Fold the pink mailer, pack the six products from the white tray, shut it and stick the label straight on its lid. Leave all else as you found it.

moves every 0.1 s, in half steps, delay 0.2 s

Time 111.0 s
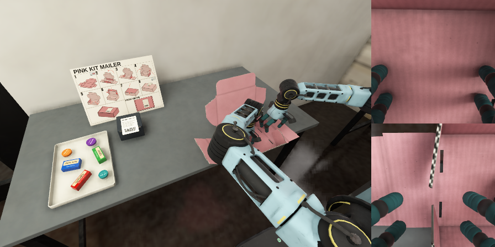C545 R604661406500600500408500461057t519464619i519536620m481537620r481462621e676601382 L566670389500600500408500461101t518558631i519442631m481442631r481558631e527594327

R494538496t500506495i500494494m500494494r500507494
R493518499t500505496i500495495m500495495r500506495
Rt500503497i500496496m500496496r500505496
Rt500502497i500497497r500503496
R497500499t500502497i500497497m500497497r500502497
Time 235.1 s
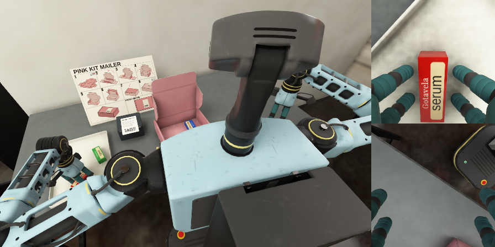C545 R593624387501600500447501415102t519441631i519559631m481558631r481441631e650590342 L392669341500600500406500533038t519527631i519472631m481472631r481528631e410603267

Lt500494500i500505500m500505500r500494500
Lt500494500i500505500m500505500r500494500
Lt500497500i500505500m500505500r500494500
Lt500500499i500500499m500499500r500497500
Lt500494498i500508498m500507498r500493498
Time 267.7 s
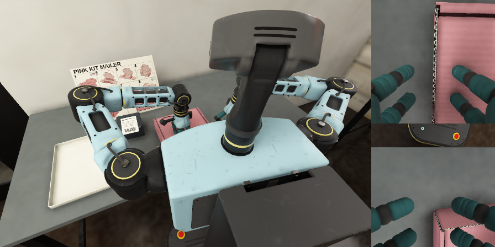C545 R545641388484598493410482460033t519475609i519525610m481525609r481475609e629590380 L494651387500600500460499592032t519524632i519476631m481476631r481524632e425583356

L450452576551522509500t500496501i500503501m500503501r500496501
L437474595562526512500t500502502i500497502m500497502r500503502
L432486602568528511500t500499501i500501501m500501501r500498501
L431492605571528512500t500500501i500498501m500498501r500503501e458510456
L429494606571528512500e457520454
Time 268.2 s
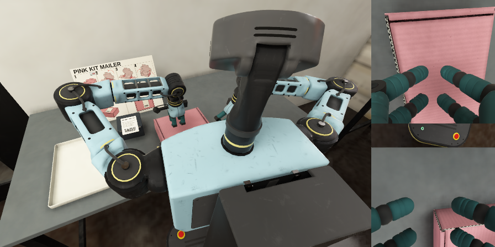C545 R545641387484598493410482460033t519475609i519525610m481525609r481475609e629590380 L485639402497595530473470591018t519518631i519484630m481484630r481515630e418579349

L430494608571528512500t500501500i500497501m500497501e460526455
L430494608571530512500
L430496608573530513500
L441498584559524511500
L465500546537514507500
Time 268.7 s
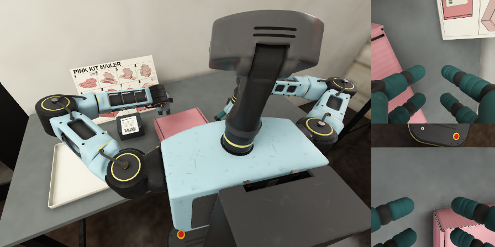C545 R545641387484598493410482460033t519475609i519525610m481525609r481475609e629590380 L470637428502567574495426567018t519517631i519483631m481483631r481517631e410585339

L486500516517506503500
L498498501
hold
hold
hold
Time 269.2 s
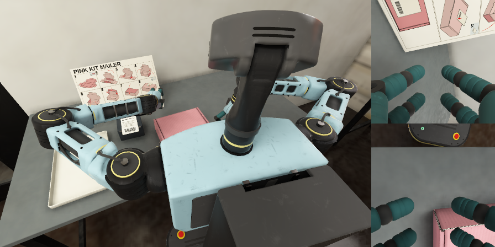C545 R545641387484598493410483460033t519475609i519525610m481525609r481475609e629590380 L464637437506550586503413550018t519517631i519483631m481483631r481517631e408590337

hold
L502500499
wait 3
B499500501
B493498508
B482493522
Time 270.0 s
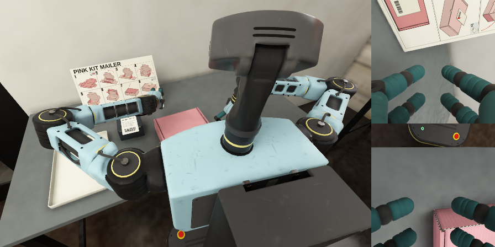C545 R545641387484598493410483460033t519475609i519525610m481525609r481475609e629590380 L464637437506550587503413550018t519517631i519483631m481483631r481517631e408590337

B470488538
B459483552
B451480563
B446477570
B444476572
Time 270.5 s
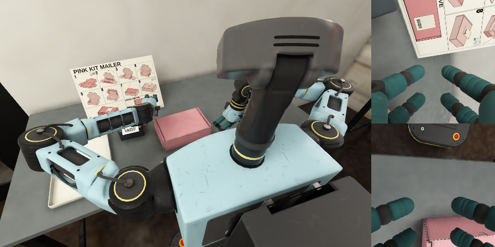C545 R542640376485598491415483449033t519475609i519525610m481525609r481475609e627590379 L456637415495550587497413550018t519517631i519483631m481483631r481517631e414590303

B445476570
B449478565
B456482556
B466487543
B478492527
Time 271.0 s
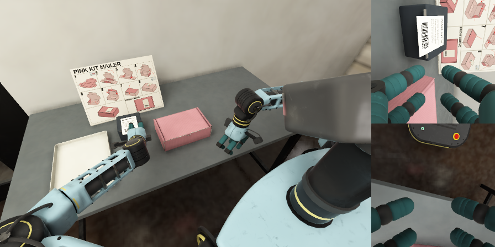C545 R542640353488598488431483430033t519475609i519525610m481525609r481475609e623590377 L449637369474549583485413547018t519517631i519483631m481483631r481517631e436590253

B491496512
hold
hold
hold
L504496494
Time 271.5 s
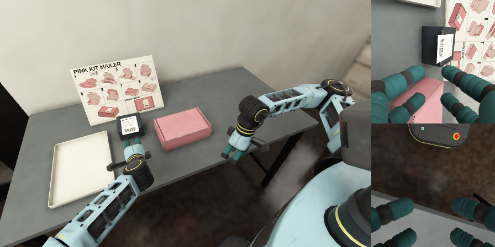C545 R543641348489598487436482425033t519475609i519525610m481525609r481475609e622590377 L449637358468550581481413546018t519517631i519483631m481483631r481517631e442590243

hold
hold
hold
R483498537510478502500 L484522535500502500500i500501500m500501500r500499500
R467498574521456503500 L469544569500504500500
